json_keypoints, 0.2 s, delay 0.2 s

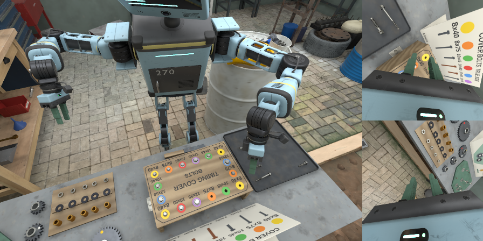R 344 -498 267, 43 0 -90, 89 -16 42, 33. L 612 250 193, 40 -2 -91, 81 -45 37, 31. Base. Camera 886 -35 838, -64 5 -77, 10 99 -2
{"right": {"points": [292.5, -498.3, 375.3, 320.1, -493.5, 255.6, 367.4, -502.1, 277.9]}, "left": {"points": [563.0, 252.6, 302.6, 632.3, 238.5, 202.4, 590.8, 261.2, 183.5]}, "base": [0.0, 0.0, 0.000]}

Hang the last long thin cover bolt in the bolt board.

{"right": {"points": [292.6, -498.2, 375.1, 320.2, -493.5, 255.5, 367.4, -502.1, 277.7]}, "left": {"points": [587.1, 339.2, 287.9, 646.5, 312.9, 183.9, 599.9, 324.3, 166.8]}}
